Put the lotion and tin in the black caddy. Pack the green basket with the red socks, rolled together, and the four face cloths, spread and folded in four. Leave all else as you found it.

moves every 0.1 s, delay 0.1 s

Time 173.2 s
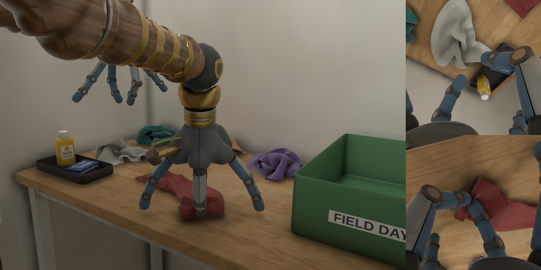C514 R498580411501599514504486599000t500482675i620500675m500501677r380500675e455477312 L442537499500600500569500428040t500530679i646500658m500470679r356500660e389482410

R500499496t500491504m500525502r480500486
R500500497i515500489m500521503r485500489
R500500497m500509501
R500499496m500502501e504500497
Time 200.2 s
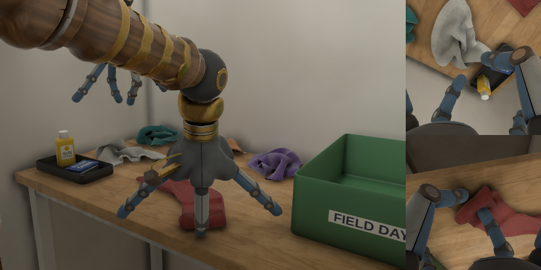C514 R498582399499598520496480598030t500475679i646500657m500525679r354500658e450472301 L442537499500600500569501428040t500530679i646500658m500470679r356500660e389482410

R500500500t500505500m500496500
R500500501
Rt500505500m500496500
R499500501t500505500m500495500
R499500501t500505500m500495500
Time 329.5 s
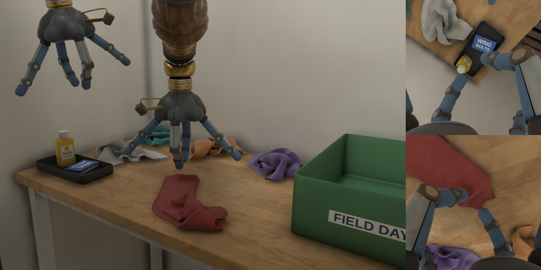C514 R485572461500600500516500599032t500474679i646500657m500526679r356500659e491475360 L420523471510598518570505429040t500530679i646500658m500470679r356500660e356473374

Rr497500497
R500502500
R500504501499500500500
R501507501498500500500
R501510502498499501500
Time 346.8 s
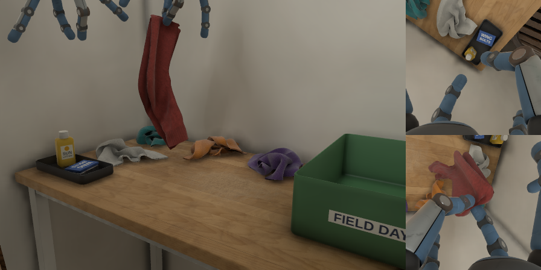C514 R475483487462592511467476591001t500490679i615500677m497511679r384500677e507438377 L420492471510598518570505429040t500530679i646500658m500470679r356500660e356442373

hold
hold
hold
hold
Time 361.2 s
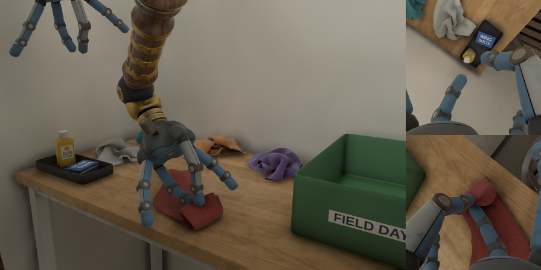C514 R495577409548573452448568552000t500489679i615500677m495508677r384500677e487451374 L420501471511598518570505429040t500530679i646500658m500470679r356500660e356452374

Re503518486 L500513499e501514500
Re501518487 L500513498e500514500
Re500517487 L500513499e500514501
Re499517488 L500513499e500514501
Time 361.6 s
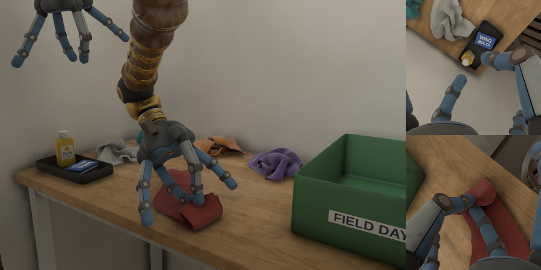C514 R495576409548573452448568552000t500489679i615500677m495508677r384500677e489460367 L420507471510598518570505429040t500530679i646500658m500470679r356500660e356458374

Re499517489 L500513499e501515500
Re498517489 L500513498e501515500
Re497516490 L500513498e500514501
Re497515491 L500512499e500513501
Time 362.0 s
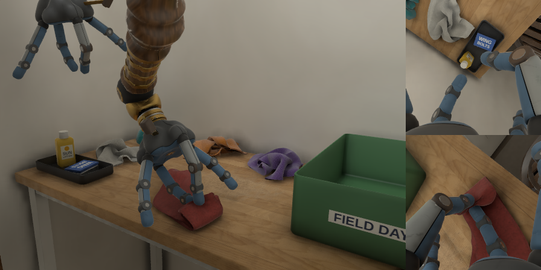C514 R495576409548573452448568552000t500489679i615500677m495508677r384500677e488468360 L420513471511598518570505429040t500530679i646500658m500470679r356500660e356465374

Re497514492 L500512499e501513501
Re496514493 L500512499e501513500
Re496513494 L500511499e500512500
Re497511495 L500509499e500511501
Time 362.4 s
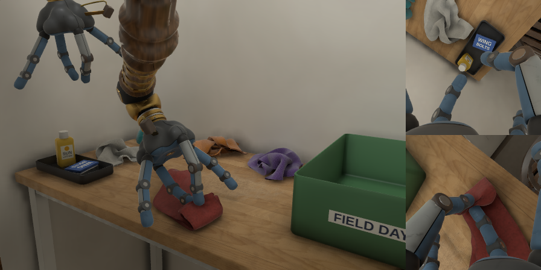C514 R495576409548573452448568552000t500489679i615500677m495508677r384500677e486474355 L420519471510598518570505429040t500530679i646500658m500470679r356500660e356470374

Re497510495 L500508499e500510500
Re498509496 L500508498e500509500
Re498508497 L500507498e500507500
L500505499e501506500
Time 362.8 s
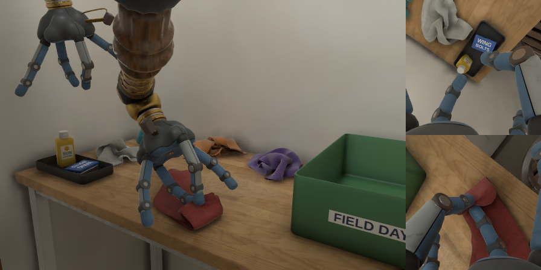C514 R495576409548573452448568552000t500489679i615500677m495508677r384500677e484479352 L420523471510598518570505429040t500530679i646500658m500470679r356500660e356475374

L500504499e501505500
R501500499 L500503499e500504501
hold
hold
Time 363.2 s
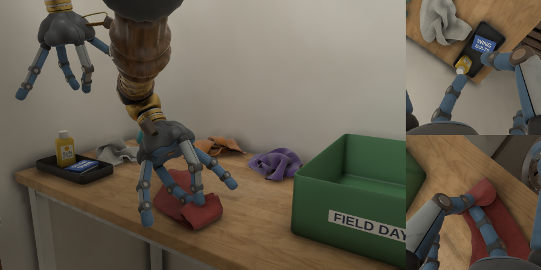C514 R495576409548573452448568552000t500489679i615500677m495508677r384500677e483481351 L420525471510598518570505429040t500530679i646500658m500470679r356500660e356477374

hold
hold
R500500500t500520486i505500498m505475482r495500498
Rt500508493i516500491m505491492r484500492
R500500500t500496498i524500485m505506500r478500487
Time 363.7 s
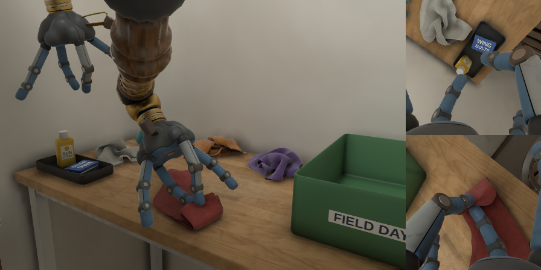C514 R495577409548573452449568552000t500488679i618500676m495508677r381500676e483481351 L420525471510598518570505429040t500530679i646500658m500470679r356500660e356477374

R499499500t500493500i521500486m505511502r481500487
R499499501t500493501i514500490m505511503r485500489
Ri508500493r490500492
Rt500499500i505500496m500502501
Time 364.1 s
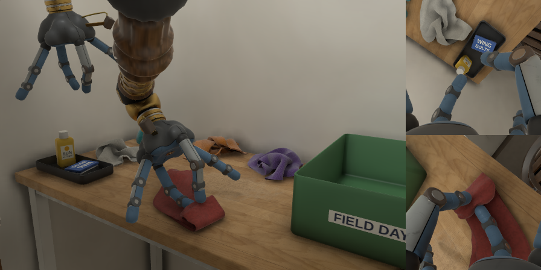C514 R495576410548573452449568552016t500482679i641500661m500517678r359500662e484481352 L420525471510598518570505429040t500530679i646500658m500470679r356500660e356477374

hold
Rr498500498 L500500498
hold
Rr497500497
hold
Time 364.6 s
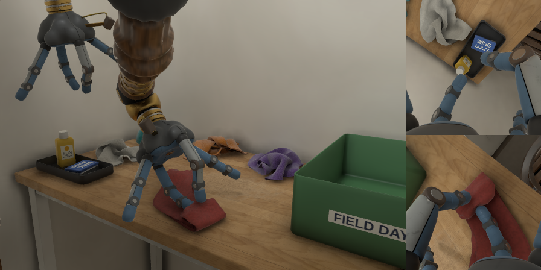C514 R494576410548573452449568552019t500481679i646500657m500519679r356500660e484481352 L420525471510598518570505429040t500530679i646500658m500470679r356500660e356477374

R500499500t500498500m500502500
R498496502501500501500t500495500m500505500 L499499498
R496492503502500501500 L497499497
R494489504503500502500 L494499496501499499500
R493486505503500503500m500502500 L492499494
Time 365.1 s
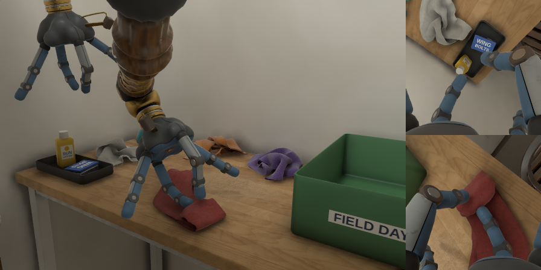C514 R494575411547574453448567553027t500477679i646500657m500523679r357500660e483481351 L419525471510598518570505429040t500530679i646500658m500470679r356500660e355477373

R496488503505500505500 L491498493
R500491499507500507500 L490498493500499500500
R504492495508500508500 L490499494
R505493494509500507500 L491499494501499499500
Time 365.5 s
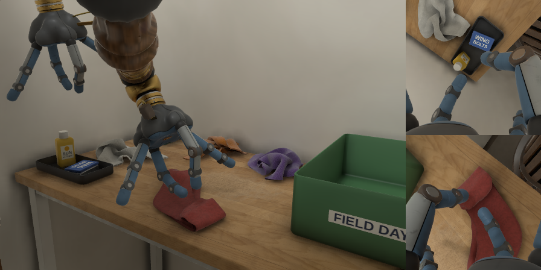C514 R491570413541581458443558558029t500476679i646500657m500525679r357500660e476482343 L415524469511598518571505430040t500530679i646500658m500470679r356500660e353475369

R505494494509500507500 L491499493501499499500
R505495494508500507500 L490498493
R506496493508500507500 L490498494500499500500
R506497493509499507500e487496478 L491499494501498499500
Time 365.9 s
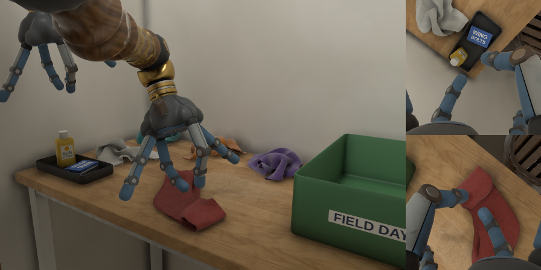C514 R493568411529591469436542565029t500476679i646500657m500525679r357500660e463481332 L411524466512597519572505430040t500530679i646500658m500470679r356500660e350473365

R506498492509499507500e494497477 L491499493
R506499492508500508500e497497479 L490499492
R507499492508500508500e498497481 L490498493500499500500
R507500492508500508500e498497481 L491498494500499499500
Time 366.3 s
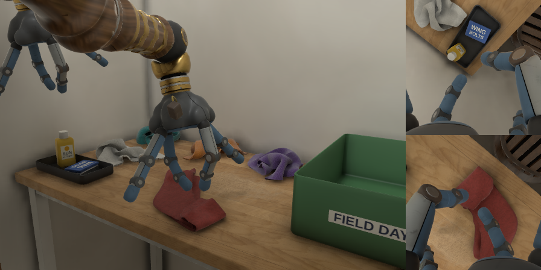C514 R495567409518597482432525569029t500476679i646500657m500525679r357500660e459479322 L406524464513597520573505432040t500530679i646500658m500470679r356500660e347470360

R507500492509500508500e495496483 L491499494501499499500
R506500492509500508500 L490499494
R506500492508500508500e495496486 L489499493501499500500
R506500492508500508500e496496488 L490498494
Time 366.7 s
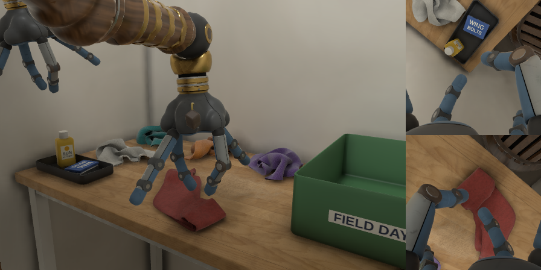C514 R498567406505600495430507571029t500476679i646500657m500525679r357500660e457477315 L402523461513597521574505433040t500530679i646500658m500470679r356500660e345467355

R506499493508500507500e494496490 L491499494500499499500
R506500494507501506500 L493499495500499499500
R505500496506501505500 L494499496500499500500
R503500496504500504500 L496500497
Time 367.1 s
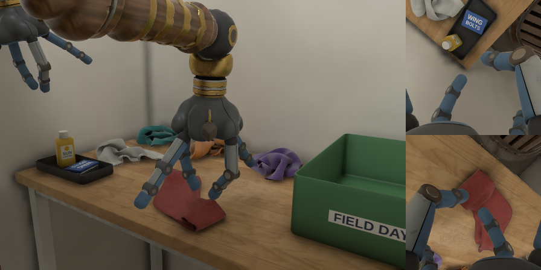C514 R500567404494600507430491571029t500476679i646500657m500525679r357500660e455476310 L398523459514597522575504434040t500530679i646500658m500470679r356500660e343465351

L498500498
hold
hold
hold
hold
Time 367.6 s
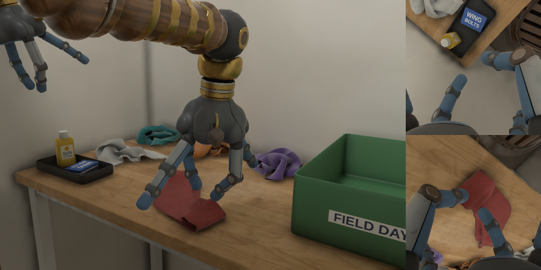C514 R501567403490599510430486570029t500476679i646500657m500525679r357500660e454475309 L397523458514597522575504434040t500530679i646500658m500470679r356500660e342464350

L500500500
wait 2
R500503499501500501500t500498500m500501500
R501506499
R501508499501501501500t500499500
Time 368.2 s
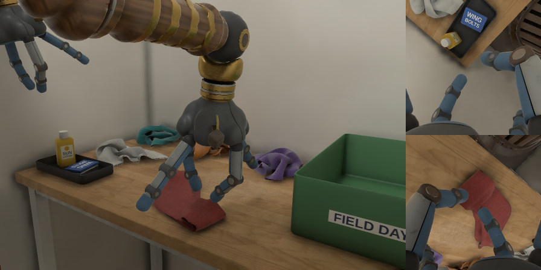C514 R501568403490599511430485570031t500475679i646500657m500525679r357500660e454475309 L397523458514597522575504434040t500530679i646500658m500470679r356500660e342464350

R502510499502501502500
R502513498502500502500
R501514499503501502500
R501514499502501502500
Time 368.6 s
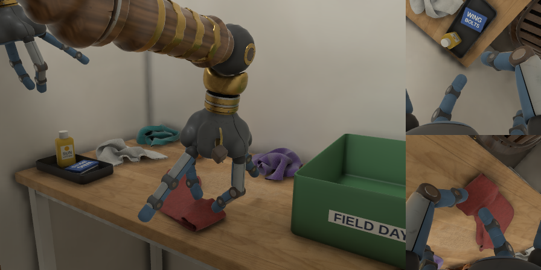C514 R501573403487598513431481570032t500474679i646500657m500526679r357500660e455476310 L397523458514597522575504434040t500530679i646500658m500470679r356500660e342464350

R501514499
R500513499501500500500
R500511500501500500500
R500509500 L500500500
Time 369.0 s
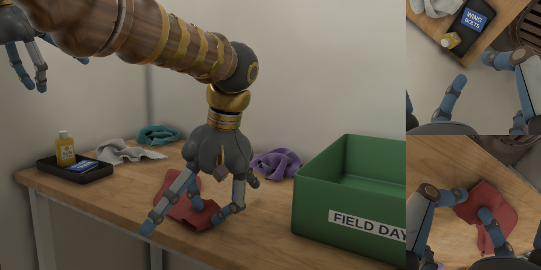C514 R501579402486598515432479571032t500474679i646500657m500526679r357500660e456476311 L397523458514597522575504434040t500530679i646500658m500470679r356500660e342464350

R501506500
R500503499
hold
hold
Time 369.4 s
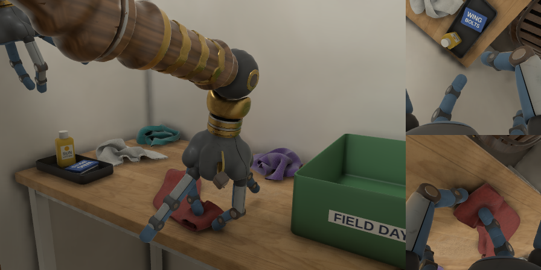C514 R502582402486598515432479570032t500475679i646500657m501526679r357500660e456476312 L397523459514597522575504434040t500530679i646500658m500470679r356500660e342464350

hold
R499501500t500505500m499494499r497500497
R498501501m500494500
R498501502t500505500
R498501502t500505500m500495500r497500497
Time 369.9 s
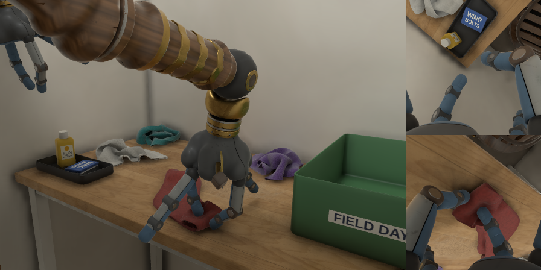C514 R501582403486598516432479570024t500479679i646500657m500522679r357500660e456476312 L397523459514597522575504434040t500530679i646500658m500470679r356500660e342464350

R498502502t500505500m500494500
R498502501t500505500m499495500
R498502501t500505500m499495500
R498502501t500505500m499501500
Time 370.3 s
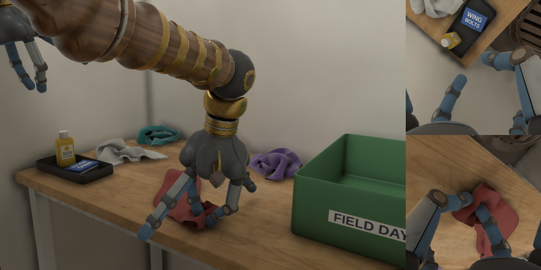C514 R500582404486598516432479570012t500485679i646500657m501516679r358500661e457477312 L397523459514597522575504434040t500530679i646500658m500470679r356500660e342464350

R498503501t500505500
R498503501t500505499
Rt500506500
Rt500506500
